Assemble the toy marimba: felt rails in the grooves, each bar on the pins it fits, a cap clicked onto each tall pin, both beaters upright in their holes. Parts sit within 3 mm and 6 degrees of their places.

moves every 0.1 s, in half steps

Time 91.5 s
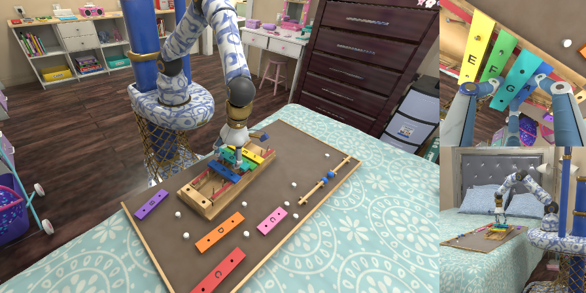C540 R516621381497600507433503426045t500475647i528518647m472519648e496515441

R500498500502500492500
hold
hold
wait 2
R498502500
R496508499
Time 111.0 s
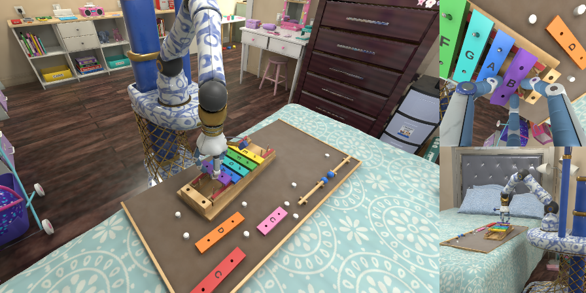C540 R499620366497600495434494425033t500472647i518514645m482514645e490514437

R503502503488500506500t500505498i501497499
R502502502488502506500t500504499i501497500m499497500
R500506502493500505500
R502508500t500507498i499496499m501495499
R500512500
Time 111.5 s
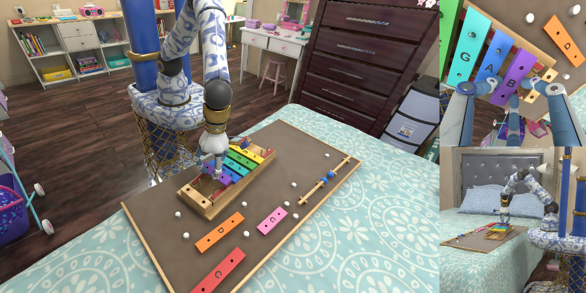C540 R499622366494599487434486426034t500472647i519514645m482514646e492513440

R500510500t500506498m501496499
R500510502t500505498i500497499
R500510500m500497499
Rt500504499
Rt500506499i498496499m501496499
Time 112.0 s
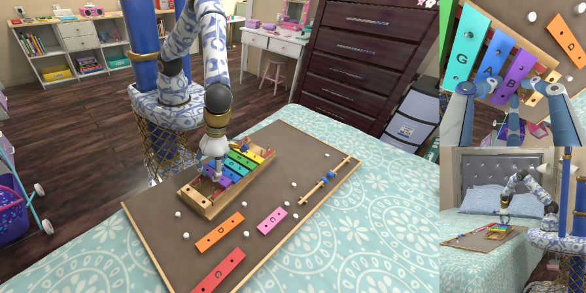C540 R500624366494599488434486426034t500472646i519514645m482514645e493514439

Rt500508498i496495498m504494498
hold
hold
Rt500503498i501497499m499497499
R498496500t500495499i509502501m490502501
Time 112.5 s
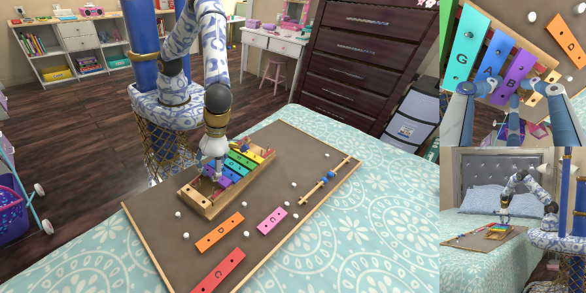C540 R500624366494599488434486426032t500472647i518514645m483514645e493514439

Rt500490500i515505502m484505501
Rt500489500i515506502m484506501
R500496500i509505501m490505501
R500490500t500497500i504502500m496502500
R500482500
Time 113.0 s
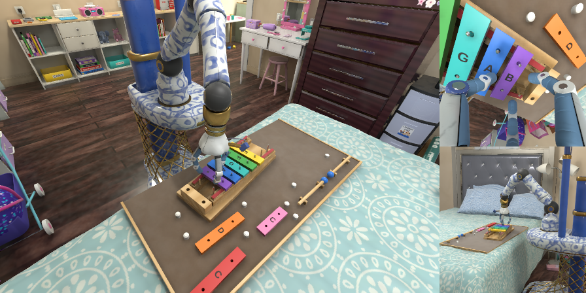C540 R499623366494599488434486426062t500460646i533519647m466519647e492514439

R500476500
R500476500
R500480500
R500482498
R500482500
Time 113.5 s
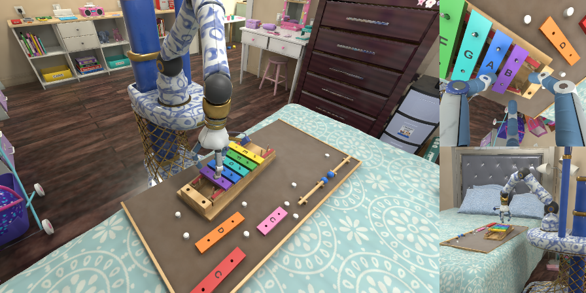C540 R499617366494599488434486426062t500461646i534519647m466519646e491511441

hold
R500496500
hold
hold
hold
B499495500
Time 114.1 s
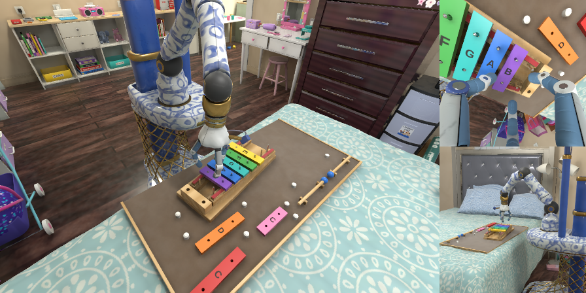C540 R499616366494599488434486426062t500461646i534519647m466519646e491511442

B498485500
B496475501
B495466501
B494458501
B493451502
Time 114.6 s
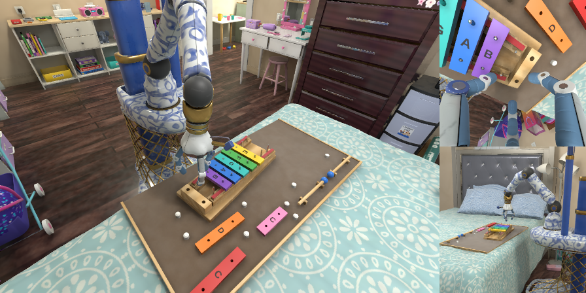C540 R488616358494599487434486426062t500461646i534519647m466519646e479511434

B492447502
B492446502
B492447501
B492450501
B493455501
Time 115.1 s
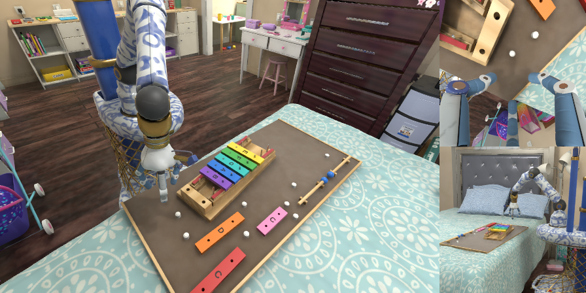C540 R462616343494599488435487425062t500461646i534519647m466519646e455511420

B494462501
B496471501
B497481501
B499491501
B504490501
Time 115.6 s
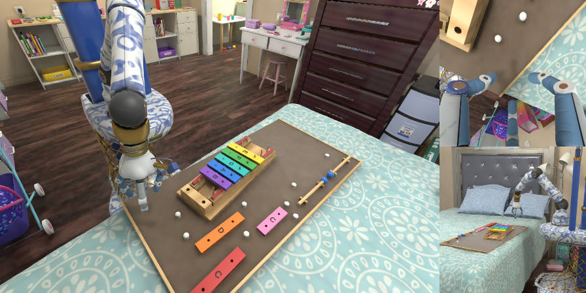C540 R454616337494599487435487425062t500461646i534519647m466519646e444511413

B511480502
B518467504
B523457505
B525452505
B525453505
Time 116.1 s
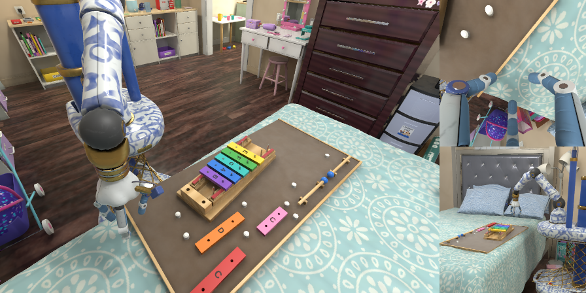C540 R448616319494599487436486424062t500461646i534519647m466519646e438511395

B523458505
B518466504
B511479502
hold
hold
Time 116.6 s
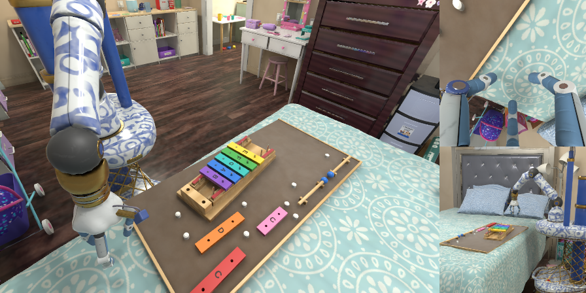C540 R444616304494599487437487424062t500461646i534519647m466519646e432511380

hold
hold
hold
hold
R515500498500498500500t500501500i498499500m502499500
R536500495500494500500t500507499i491495498m508496498
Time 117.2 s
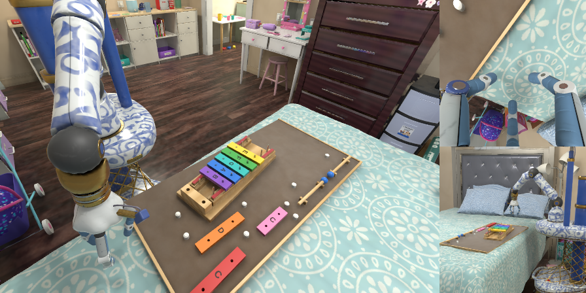C540 R445616304494599487437486423062t500461646i534519647m466519646e433511380

R562500492502478501500t500502500i497498500m503499500
R584498487504462501500t500508499i490495498m510495498
R597500484506446502500t500498501i504502501m497502501
R604500484506436502500
R604500484506432502500
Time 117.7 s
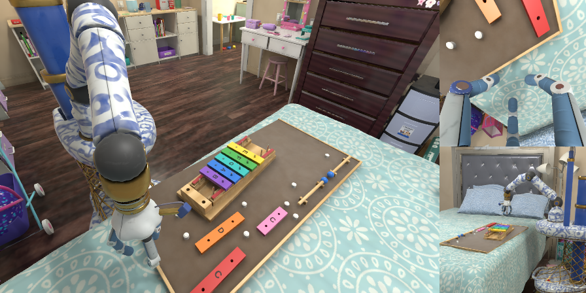C540 R467616301496599490470489405053t500464647i530517646m471517646e439519375

R599502485506430500500t500498500
R595506486504430499500i501501500
R593510485502430499500
R597522486503430497500
R595536484503432497500
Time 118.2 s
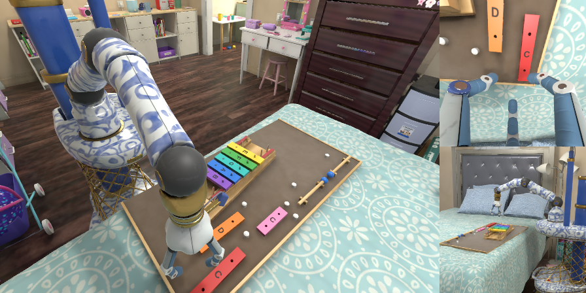C540 R493618298501600493533493406059t500462647i532519647m468519646e446535365

R578554486503440497500
R558568491501448496500
R531562492499464498500
R514548495499480498500
R504524499
